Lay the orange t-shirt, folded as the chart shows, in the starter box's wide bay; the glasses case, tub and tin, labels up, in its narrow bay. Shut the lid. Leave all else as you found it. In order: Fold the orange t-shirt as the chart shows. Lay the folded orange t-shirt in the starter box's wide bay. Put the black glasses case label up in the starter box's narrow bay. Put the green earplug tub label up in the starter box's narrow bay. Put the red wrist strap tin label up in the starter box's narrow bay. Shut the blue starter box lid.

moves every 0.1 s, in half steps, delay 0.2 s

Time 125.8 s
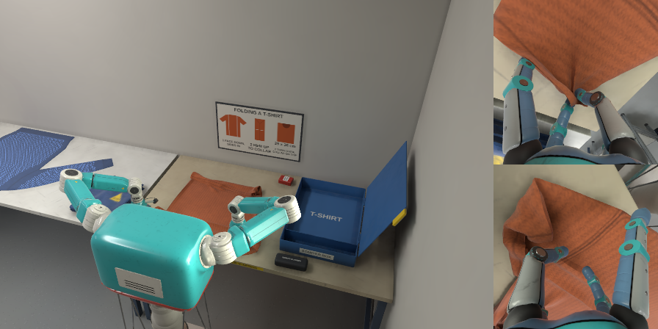C535 R486857599500600500404500529034t500476623i591500613m500524623r406500610e538773560 L359857638500600500581500442000t500507625i575500622m500494626r425500622e295779617

R497506499
hold
hold
hold
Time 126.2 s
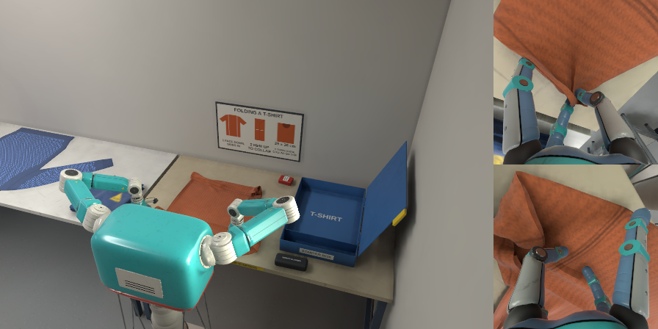C535 R485860599500600500405500532034t500476623i591500613m500523623r406500610e538774560 L359857638500600500581500442000t500507625i575500622m500494626r425500622e295779617

R503496497
R505496496
R511498494
R516498493
R520498491
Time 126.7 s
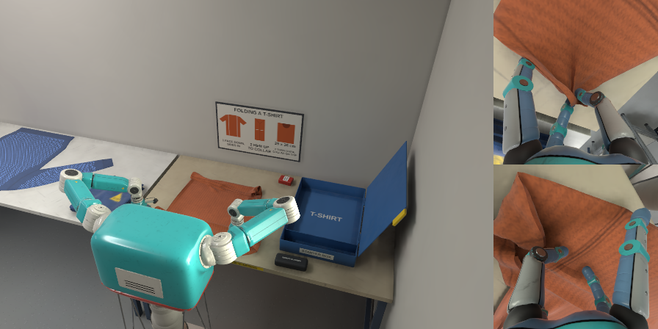C535 R486860599500600500405500532034t500476623i591500613m500524623r406500610e539774559 L359857638500600500581500442000t500507625i575500622m500494626r425500622e295779617

R524498490
R526498489
R526498489
R526498489
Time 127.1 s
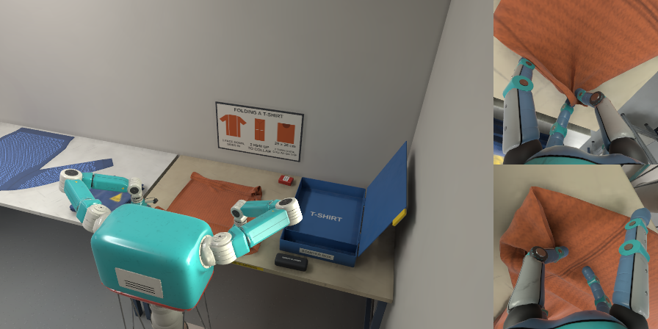C535 R491860597500600500405500532034t500476623i591500613m500524623r406500610e542773555 L359857638500600500581500442000t500507625i575500622m500494626r425500622e295779617

R526496489
R526496489
R524498490
R526498489
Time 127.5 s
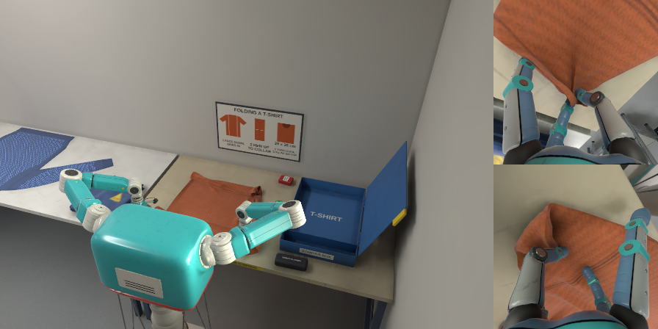C535 R497860595500600500405500532034t500476623i591500613m500524623r406500610e544773550 L359857638500600500581500442000t500507625i575500622m500494626r425500622e295779617

R526498489
R525498487
R525498487
R526498489
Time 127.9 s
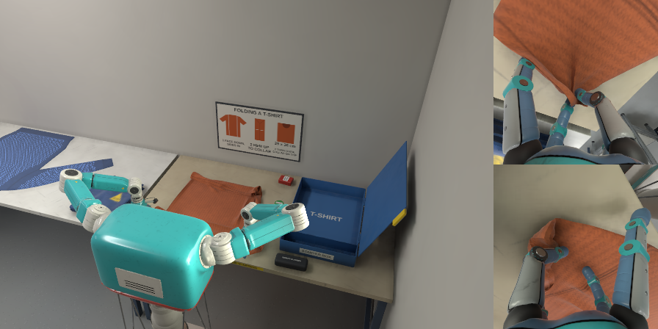C535 R502860593500600500405500532034t500476623i591500613m500524623r406500610e546772546 L359857638500600500581500442000t500507625i575500622m500494626r425500622e295779617

R526498489
R526496489
R526496489
R527498491
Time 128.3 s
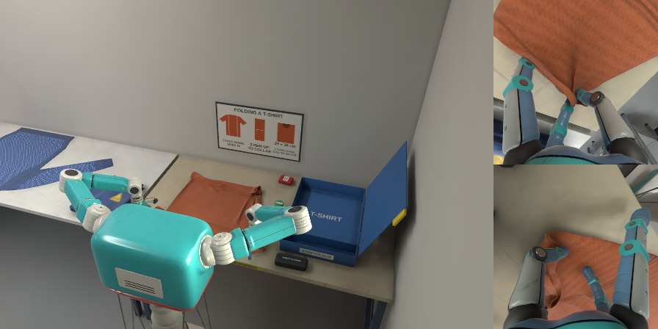C535 R508860591500600500405500532034t500476623i591500613m500524623r406500610e549771540 L359857638500600500581500442000t500507625i575500622m500494626r425500622e295779617

R525498492
R520498491
R516498493
R513498494
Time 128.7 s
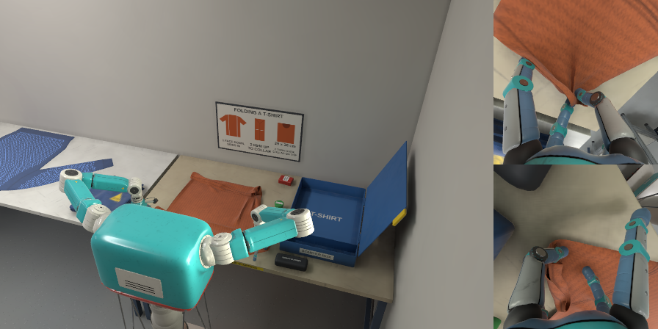C535 R513860589500600500405500532034t500476623i591500613m500524623r406500610e550771537 L359857638500600500581500442000t500507625i575500622m500494626r425500622e295779617

R507498496
R503496497
hold
hold
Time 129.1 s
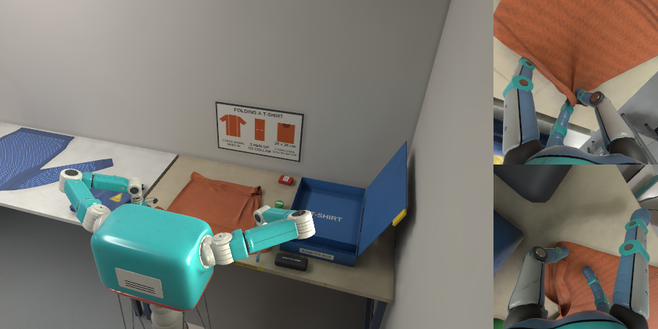C535 R516860588500600500405500532034t500477623i591500613m500524623r406500610e551770534 L359857638500600500581500442000t500507625i575500622m500494626r425500622e295779617

Rt500499500
hold
hold
hold
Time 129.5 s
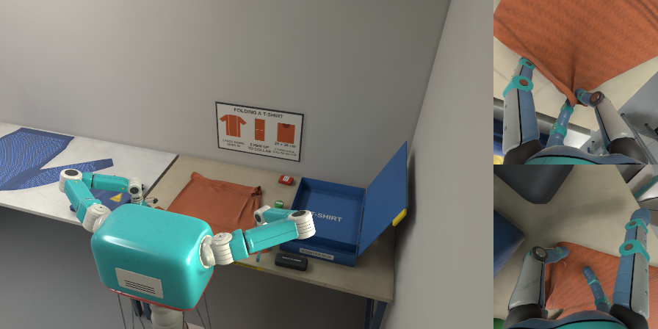C535 R516860588500600500405500532034t500477623i591500613m500524623r406500610e551770534 L359857638500600500581500442000t500507625i575500622m500494626r425500622e295779617

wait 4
R500492500 Lt500471476i501500500m500541461r498500499
R499486498e498488501 Lt500485487i509500496m500524480r491500496
R499482498 Lt500505496i517500490m500497494r484500491
R500482500 Lt500513499i515500490m500484498r485500491
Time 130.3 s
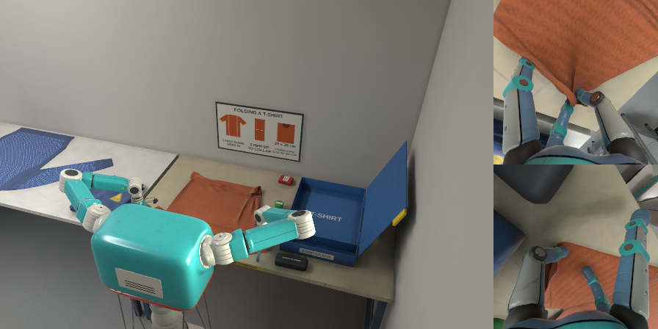C535 R516859588500600500405500532034t500476623i591500613m500524623r406500610e550769534 L359857638500600500581500442000t500507625i576500622m500494626r424500621e295779617

R499482498 Lt500515500i513500491m500482498r487500490
R499482498 L499496498t500512501m500484501
Lt500504501m500493501
Li502500498m500499501r498500498
